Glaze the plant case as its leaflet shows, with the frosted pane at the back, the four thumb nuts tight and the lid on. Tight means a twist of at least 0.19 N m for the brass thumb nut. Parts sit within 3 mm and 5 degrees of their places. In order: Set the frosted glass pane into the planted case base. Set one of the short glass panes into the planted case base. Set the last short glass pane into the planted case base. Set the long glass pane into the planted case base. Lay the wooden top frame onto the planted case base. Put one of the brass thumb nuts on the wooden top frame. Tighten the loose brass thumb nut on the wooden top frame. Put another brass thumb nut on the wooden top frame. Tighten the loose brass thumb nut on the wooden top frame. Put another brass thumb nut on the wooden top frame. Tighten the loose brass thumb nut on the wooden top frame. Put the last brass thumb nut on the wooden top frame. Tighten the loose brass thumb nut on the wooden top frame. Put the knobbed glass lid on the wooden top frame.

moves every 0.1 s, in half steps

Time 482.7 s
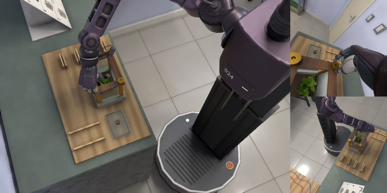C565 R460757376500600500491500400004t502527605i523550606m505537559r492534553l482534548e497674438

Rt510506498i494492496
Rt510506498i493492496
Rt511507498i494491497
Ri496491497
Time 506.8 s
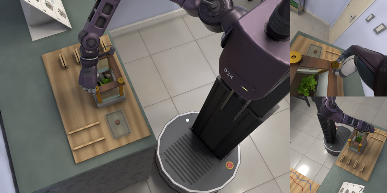C565 R461757376500600500491500400015t513519604i513557606m505536559r492534554l482534547e497674438

Rt500497500i500502500
Ri501501500
Rt500501500i500499500
Rt500501500i500501500m500500501
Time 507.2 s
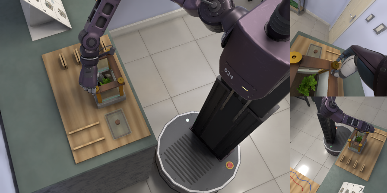C565 R461757377500600500491500400018t513517604i513558606m505536559r492534554l482534547e497674438

Ri499502500m500500503r500500502l500500501
Rm500500502
Rl500500501
Rt499496501i500506501l500499502
Rt500489502i500514501
Rt500480501i500523499m500500501
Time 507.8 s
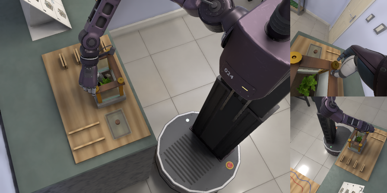C565 R461757376500600500491500400026t513513605i512567607m506536561r492534556l482533550e497674438

Rt500478498i500522497
Rt500484497
Rt500490497
Rt500495499
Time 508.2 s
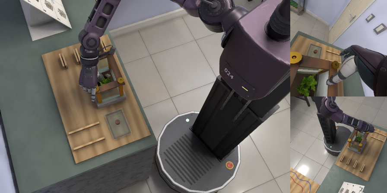C565 R461757376500600500491500400058t513492604i512588604m506536562r492534556l482533550e497674438

hold
hold
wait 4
R501500498500494500500t500506501i500496501
R503500497500486500500t500511499i500487496
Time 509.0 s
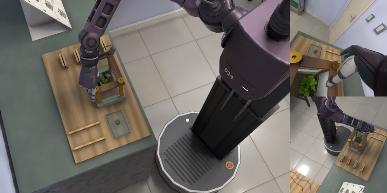C565 R461757376500600500493500400059t513490603i512588604m506536562r492534556l482533550e497675438

R503500497500482500500t500514493i500484490e491498490
R501498498500480500500t500513488i501487487
R501498498500480500500t500510488i501491491
R504500499500480500500t501511492i501491496
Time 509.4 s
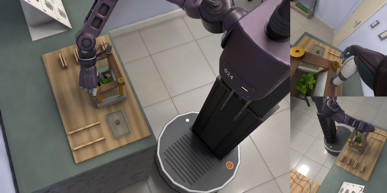C565 R461758376500600500506500400032t513508594i513569592m506536562r492534556l482533550e495675436

R503500497500480500500t500501500i500500499
R501500498502480499500t500506499i501494499m500500498r500500498l500500498
R503500497502480499500t499501499i500499500m500500501r499500500l501500500
R503500497500480500500t500504498i501495499m500500499r500500499
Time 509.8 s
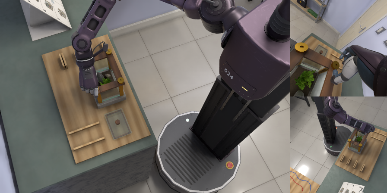C565 R461758376500600500519500402024t513513592i514564591m506536561r492534555l482533549e494676434

R504500499500480500500t501502499i500499500m500500501r500500501l500500501
R502500499500480500500t500501500i500498500
R501500498500480500500t500501500i499501500
R501502498500480500500i500498500
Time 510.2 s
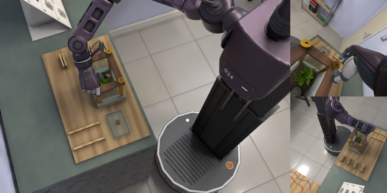C565 R461758376500600500533500406020t513516590i514561591m506536562r492534555l482533550e492677432

R503506497500482500500i500501500
R503508497500486500500
R502510499500492500500
R504510499
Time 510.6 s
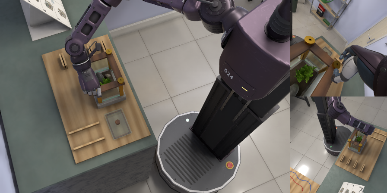C565 R461760376500600499544499410020t513516590i514562591m506536562r492534556l482533550e491679429

R502506499
R502502499
hold
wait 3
Rt501505500i500495500
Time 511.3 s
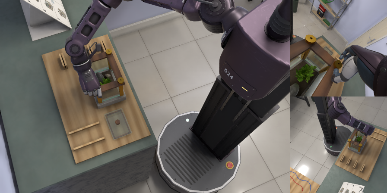C565 R461761376500600499544499410020t513516590i514562591m506536562r492534556l482533550e491680429

hold
hold
Rt500500501i500495500
Rt500497500
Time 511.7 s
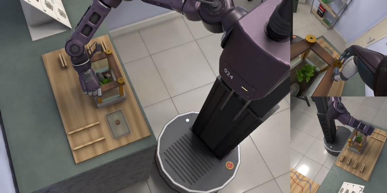C565 R461761376500600499544499410014t514520591i514557591m506536562r492534556l482533550e491680429

Ri501495501
Ri501495500
Rt500501500i500499500
Rt500509498i501493496m500500499r500500499l500500499
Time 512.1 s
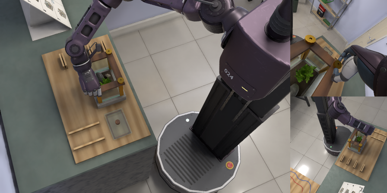C565 R461761376500600499544499410015t514517591i515553592m506536562r492534556l482533550e491680429

Rt501517494i502487491m500500497r500500497l501500498
Rt502518493i503485490
Rt502519492i504483490m500500497l501500498
Rt502519491i504481488m500500497r500500498l501500498
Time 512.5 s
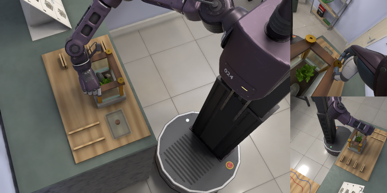C565 R461761376500600500544499410011t514521591i515553591m506536559r492534553l483533548e491679429

Rt502520490i504480487r500500498
Rm500500497r500500498l500500498
Rr500500498l500500498
R503500497500504500500m500500497r500500498
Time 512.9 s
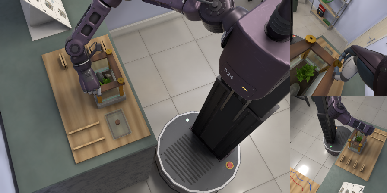C565 R461761376500600500544500410010t514522591i515553592m506536555r492533550l483533545e491679429

R503500497500512500500
R503500497500518500500t503520489m500501498r500501498l500501499
R503500497500522500500
R501500498500524500500
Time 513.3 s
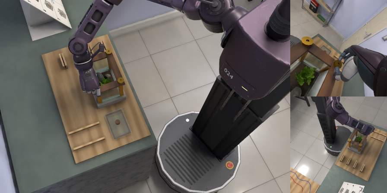C565 R461761376500600500531500405010t512522591i515553592m506537553r492534548l482534544e492679431

R501500498500526500500
R501500498500526500500i504479486r499501499l500501499
R501500498500526500500
R501500496500526500500
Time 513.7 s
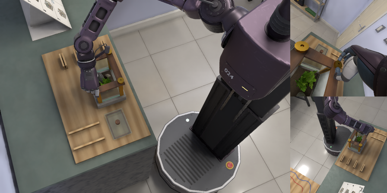C565 R461761376500600500514500401010t509523591i516553592m506537553r491535547l482535543e494677434

R501500496500526500500
R501500498500526500500t509520489i504480487r500501499
R501500498500526500500
R499500496500526500500
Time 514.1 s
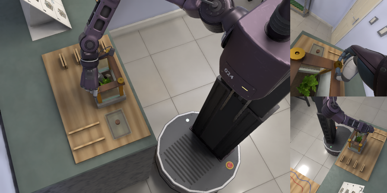C565 R461761376500600499496499400010t509523591i515553592m506537553r492536547l482535543e495676436

R499500496500526500500
R499500498500522500500
R499500498502516499500
R499500498502512499500
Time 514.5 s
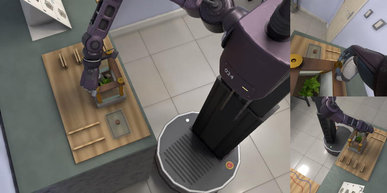C565 R461761376500600500483500402010t509523591i515553592m506537553r492536547l482535543e496675438

R499500498500510500500t510520488i504481488
R499500498501510502500
R499500498501510502500
R499500498502510499500
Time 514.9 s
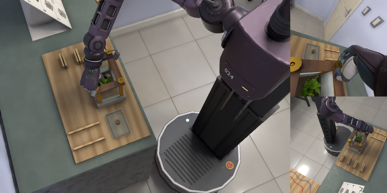C565 R461761376500600499477499403010t509523591i515553592m506537553r492536547l482535543e497675438

R499500498502510499500t511520487
R499500498500510500500
R499500498500512500500
R501500498502512499500
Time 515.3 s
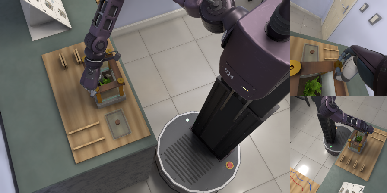C565 R461760376500600500471500404010t509523592i515553592m506537553r492536547l482535543e497674439

R501500498502510499500
R499500498500510500500
R499500498500508500500t512520487
R499502498500508500500
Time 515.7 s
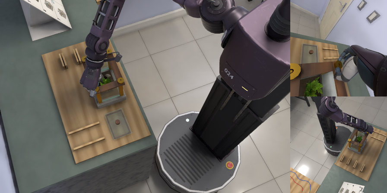C565 R461760376500600500467500406010t510523592i515553592m506537553r492536547l482535543e497674439

hold
R501500498502506499500
R501500498502508499500
R501500498500498500500
